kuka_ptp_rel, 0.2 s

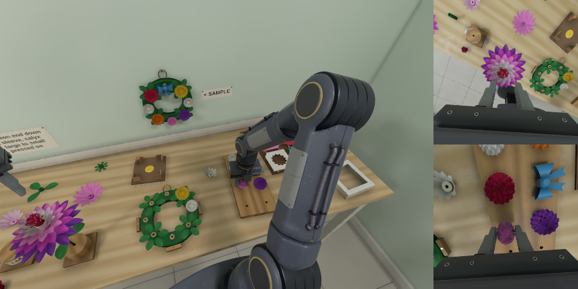R joints 12 24 -9 117 -26 35 22, 376 -329 60, 0 0 -100, -35 -94 0, 35. L joints -20 14 -17 80 -16 89 15, 447 267 343, 0 0 -100, 20 -98 0, 36. Torso joints 506. Base. Camera 44 -38 722, 62 -33 -72, -47 -88 0

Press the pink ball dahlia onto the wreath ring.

R: PTP_REL {A1 -3.52, A2 -4.82, A3 1.07, A4 0.38, A5 0.80, A6 5.73, A7 2.09}
R: GRIP(32.4)
L: PTP_REL {A1 0.02, A2 0.06, A3 0.00, A4 -0.07, A5 0.02, A6 0.02, A7 -0.02}
